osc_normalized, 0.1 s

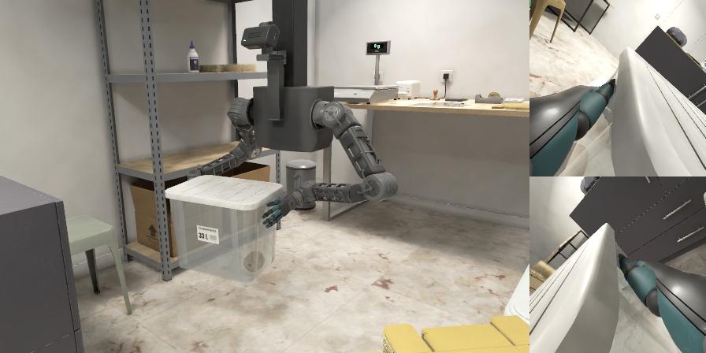R 275 -288 544, 9 95 -29, 99 -13 -11, 29, tips 57 104 73, 26 143 98, 4 154 102, -18 145 98. L 216 9 543, 44 -85 -30, -86 -49 12, 27, tips 54 -105 74, 25 -141 100, 4 -153 101, -18 -145 98. Base. Camera 1520 1027 1101, -77 -59 -24, -61 79 -2

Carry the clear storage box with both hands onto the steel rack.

[0.001, -0.002, 0.050, 0.000, 0.000, 0.000, 0.09, 0.000, 0.000, 0.000, 0.000, 0.000, 0.000, 0.000, 0.000, 0.000, 0.000, 0.000, 0.000, -0.006, 0.002, 0.050, 0.000, 0.000, 0.000, 0.14, -0.014, -0.007, 0.004, 0.000, 0.000, 0.000, 0.000, 0.000, 0.000, 0.000, 0.000, 0.000, 0.000, 0.000, 0.000]
